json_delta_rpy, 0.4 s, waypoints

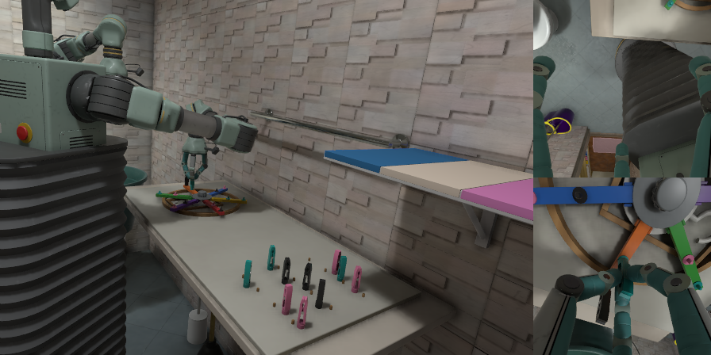R 480 -175 925, -1 2 -100, -81 58 2, 8, tips 0 -8 145, 12 7 146, -11 7 146. L 325 55 1166, 0 0 -100, 0 -100 0, 142, tips 0 82 147, 71 -41 147, -71 -41 147. Base. Camera -641 -867 1279, 91 33 -25, 36 -93 10

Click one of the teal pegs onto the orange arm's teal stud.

{"right": {"position": {"x": 0.2, "y": -0.5, "z": -11.8}, "rotation": {"roll": -0.1, "pitch": 0.2, "yaw": 0.0}, "grip": 0.00, "thumb": {"thumb_x": 0.0, "thumb_y": 11.4, "thumb_z": -6.3}, "index": {"index_x": -20.1, "index_y": -11.0, "index_z": -13.1}, "middle": {"middle_x": 20.0, "middle_y": -12.0, "middle_z": -13.1}}, "left": {"position": {"x": 1.3, "y": 0.0, "z": -0.4}}, "base": {"forward": -0.1, "left": 0.0, "turn_left": 0.0}}
